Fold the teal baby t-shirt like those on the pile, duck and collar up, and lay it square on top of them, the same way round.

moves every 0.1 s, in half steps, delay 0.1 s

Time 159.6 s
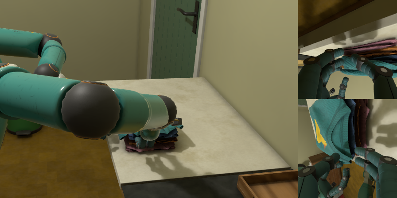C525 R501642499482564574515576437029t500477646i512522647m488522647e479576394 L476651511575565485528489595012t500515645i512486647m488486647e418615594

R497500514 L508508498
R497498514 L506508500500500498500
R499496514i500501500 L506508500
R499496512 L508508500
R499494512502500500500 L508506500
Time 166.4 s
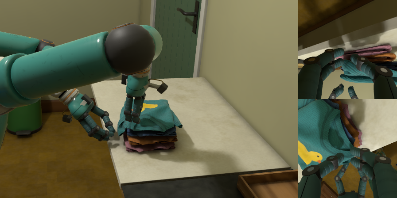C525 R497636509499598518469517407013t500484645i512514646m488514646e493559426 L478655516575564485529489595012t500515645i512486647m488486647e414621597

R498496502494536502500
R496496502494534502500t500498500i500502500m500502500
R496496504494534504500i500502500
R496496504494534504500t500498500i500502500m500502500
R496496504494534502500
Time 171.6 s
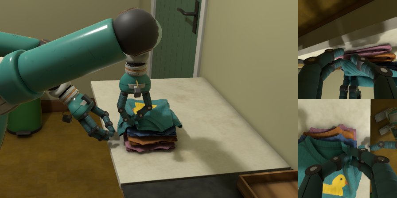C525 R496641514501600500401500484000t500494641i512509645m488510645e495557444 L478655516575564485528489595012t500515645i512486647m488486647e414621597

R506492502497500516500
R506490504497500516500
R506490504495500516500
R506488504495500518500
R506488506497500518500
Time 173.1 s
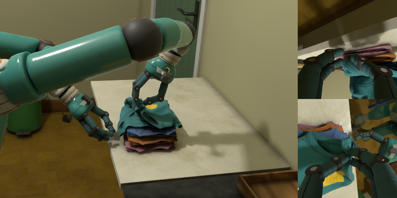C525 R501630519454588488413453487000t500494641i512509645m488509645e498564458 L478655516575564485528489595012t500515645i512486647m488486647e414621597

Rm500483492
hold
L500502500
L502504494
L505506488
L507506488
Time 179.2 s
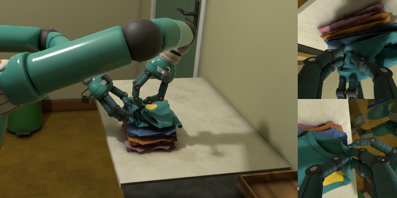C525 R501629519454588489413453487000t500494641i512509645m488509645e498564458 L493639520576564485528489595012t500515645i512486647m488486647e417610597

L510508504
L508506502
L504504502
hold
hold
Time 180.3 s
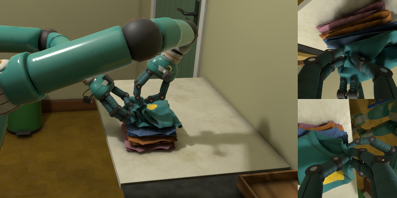C525 R502629520454588489413453487000t500494641i512509645m488509645e498564459 L493639520576564485528489595012t500515645i512486647m488486647e417610597

R508494504 L494490496
R506494504 L496494496
R504496504 L502496498
R504498502 L506498500
R502500500 L512500501e502492500
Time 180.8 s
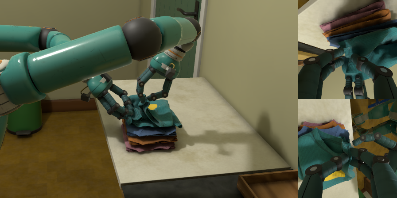C525 R504627521454588489413453487000t500494641i512509645m488509645e498565461 L492637519575564485529489595012t500515645i512486647m488486647e418609596

L516500503
L518498505
L518500503
L516500503
L512500503
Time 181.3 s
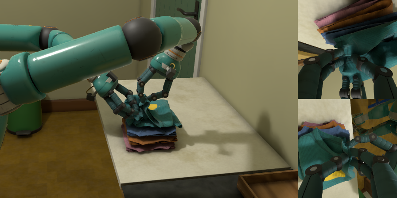C525 R504627521454588489413453487000t500494641i512509645m488509645e498565461 L497637520575564485529489595012t500515645i512486647m488486647e419608596

L510500504
L508502502
L506504500
L506506502
L506508502
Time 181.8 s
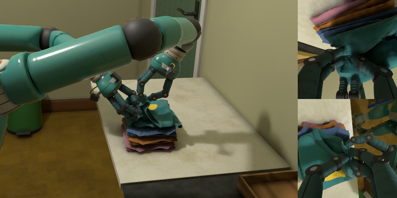C525 R504627521454588489413453487000t500494641i512509645m488509645e498565461 L499638520575564485529489595012t500515645i512486647m488486647e419608595

L504508502
L502510500
L502510500
hold
hold
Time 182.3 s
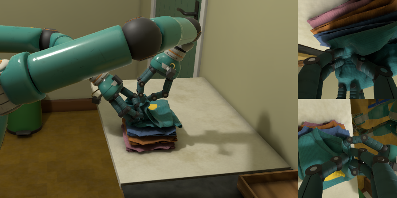C525 R504627521454588489413453487000t500494641i512509645m488509645e498565461 L500640521575564485528489595012t500515645i512486647m488486647e419610595

hold
L498496500
L494492500
L492492500
L490494498
L488496499
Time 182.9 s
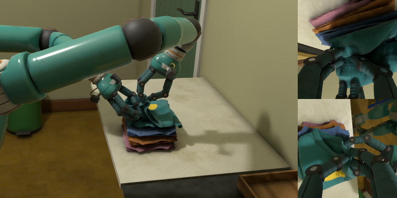C525 R504627521454588489413453487000t500494641i512509645m488509645e498565461 L499639521575564485529489595012t500515645i512486647m488486647e419609595

L484500499e494494508
L484502499
L488502499
L494506500
L498510500
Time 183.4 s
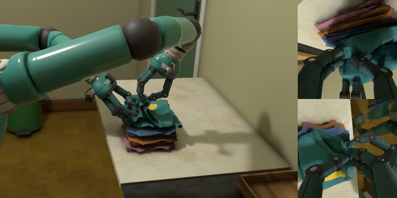C525 R504627521454588489413453487000t500494641i512509645m488509645e498565461 L495639520575564485529489595012t500515645i512486647m488486647e418609596

L500512500
L500510500
L500506500
hold
L498496500
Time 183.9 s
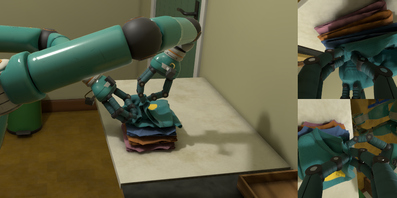C525 R504627521454588489413453487000t500494641i512509645m488509645e498565461 L495641520575564485529489595012t500515645i512486647m488486647e418610596

L496488500
L494484500
L492484500
L488490501
L486494501
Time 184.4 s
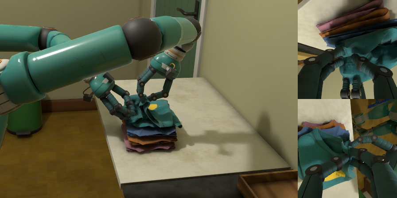C525 R504627521454588489413453487000t500494641i512509645m488509645e498565461 L493638520575564485529489595012t500515645i512486647m488486647e418609597

L482496503
L478496503
L474498503
L470498503e489496515
L468500504e489494515
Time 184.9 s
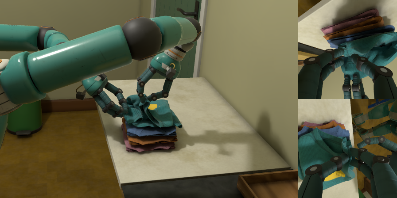C525 R504627521454588489413453487000t500494641i512509645m488509645e498565461 L487637521575564485529489595012t500515645i512486647m488486647e416609599

L466500504
L462500504
L462498504
L476500503
L492500502
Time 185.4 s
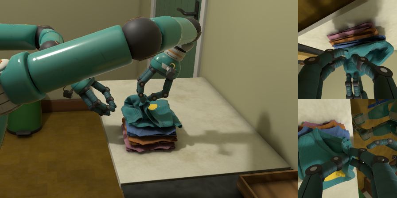C525 R504627521454588489413453487000t500494641i512509645m488509645e498565461 L478637522575564485529489595012t500515645i512486647m488486647e412609603

hold
hold
R498500500502498496500 L493494518490500508500t500502500i500498500m500499500
R498500500504498492500 L484490539483500515500t500503500i500497500m500497500e456486540
R496498500504500492500 L482488547479500517500
R496500498504500492500 L484488543479498519500t500503500i500497500m500496500
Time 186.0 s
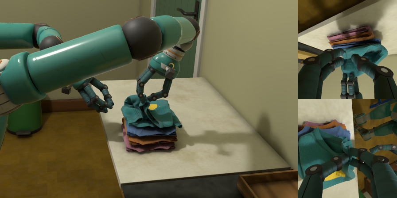C525 R504627521457590489412456485000t500494641i512509645m488509645e498564460 L476636527571567481529497596015t500517645i512485647m488485647e407608607

R498500496504500492500 L488488541479498519500
R496500496502500490500 L488490539479498519500t500503500i500497500m500497500
R496502498501500488500 L490492537479498519500
R494502498503500486500 L492494534479500517500t500503500i500496500m500497500e461492522
R494502496505500484500 L493498530479500517500e465494518
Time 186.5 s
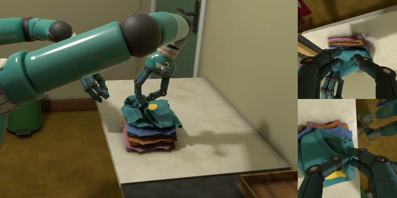C525 R503628520466593492408465484000t500494641i512509645m488509645e497561456 L472633538559574468525521594023t500521645i512481647m488481647e395606616

R492502494505500482500 L495498526479498519500t500503500i500497500m500497500
R492504494503502482500 L499500524479498519500t500503500i500498500m500497500
R492506494503502484500 L505504524477498517500t500503500i500497500m500497500
R490506494505500484500 L511506525479498517500t500503500i500497500m500497500
R490506494505500484500 L517508525479498519500t500503500i500497500m500497500
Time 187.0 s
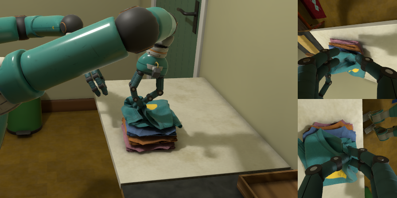C525 R501629519481598496403481484000t500494641i512508645m488509645e496557450 L471632545547575453518544588031t500525646i512477647m488477647e388606620

R492506492503500484500 L525510525479500519500t500503500i500496500m500496500
R492508492503500484500m500483492 L529512527479500517500t500503500
R490508494503500484500 L531514525479498517500t500504500i500496500m500496500
R490508494503500484500 L531514525479498519500
R492508494505500482500 L531512523479498519500t500503500i500497500m500497500
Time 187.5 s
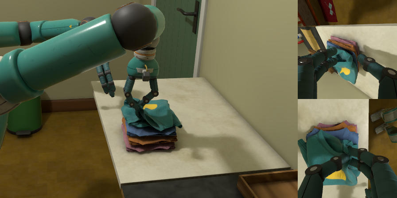C525 R499631517497600499401497483000t500494641i512508645m488508645e494554445 L478635552534571438508563577041t500529646i512472647m488472647e391611617

R492508494505500482500 L531512521479498517500t500503500i500497500m500497500
R492508494503500486500e500500490 L529512519481498517500m500497499
R494508494503500486500e502506492 L525510517481498517500t500502500i500498499
R494510494503500486500 L519506511479498517500
R494510496503500486500 L512506507481498517500i500499500
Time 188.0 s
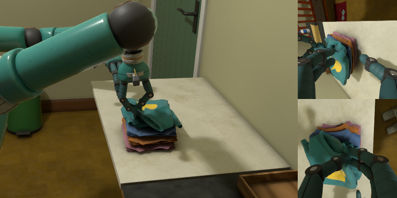C525 R497633516513599503402513483000t500494641i512508645m488508645e493553442 L486638557523563425494577563048t500533646i512468647m488468647e399615612

R494510496503500486500 L506502504488498511500
R494510494503500486500e504508498
R494512494503500486500e506512498
R494512494503500488500e504508502
R494512496503500488500e502504504
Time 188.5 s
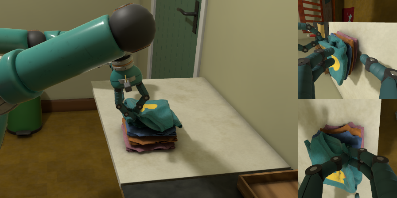C525 R496636515527596507405527484000t500494641i512508645m488508645e494554442 L487639558519557420487582555050t500534646i512467647m488467646e402616609

R496512496503500486500
R496514494501500486500
R496512496503500486500
R496508498
hold
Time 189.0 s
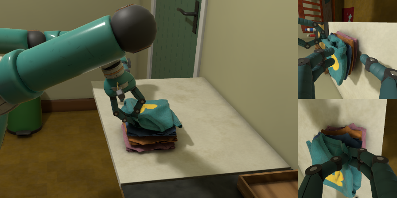C525 R495639514539592510410540485000t500494641i512508645m488508645e494555443 L487639558519557420487582555050t500534646i512467647m488467646e402616610

hold
R496502496500502496500
R494502492502502490500
R494502492503500488500
R494502494503500488500
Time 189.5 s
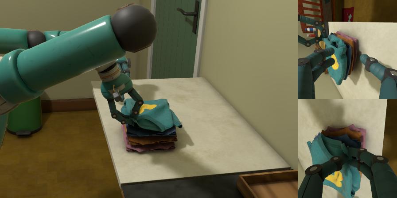C525 R494640513543590510411544486000t500494641i512508645m488508645e494555444 L487639558519557420487582555050t500534646i512467647m488467646e402616610

R496502496501502488500
R496502498502502490500
R498500498502500494500
hold
hold
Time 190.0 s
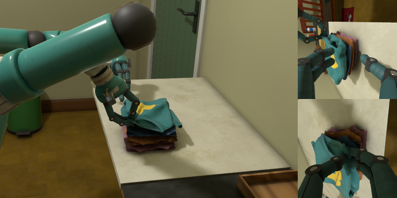C525 R493640512551585512416552487000t500494641i512508645m488508645e494554447 L487639558519557420487582555050t500534646i512467647m488467646e402616610

R500500500t500516492i500486494m500485493
R498502500t500511495i500490496m500489495
Rt500509496i500491496m500490496
R496502500t500505498i500494498m500494498
R496502498t500496501i500502500m500502500
R496502498t500488503i500509501m500508501
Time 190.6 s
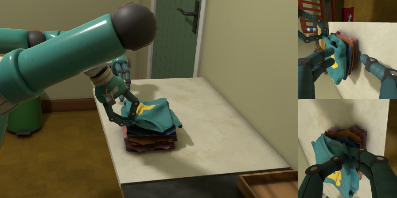C525 R493640512551585512416552487000t500494642i512508645m488509645e494555447 L487639558519557420487582556050t500534646i512467647m488467646e402616610

R496502498t500489503i500508501
R494504500t500487502i500510501m500510501
R494504500t500494501i500505501m500505501
R494504498t500496500i500505500m500505500
R496504498
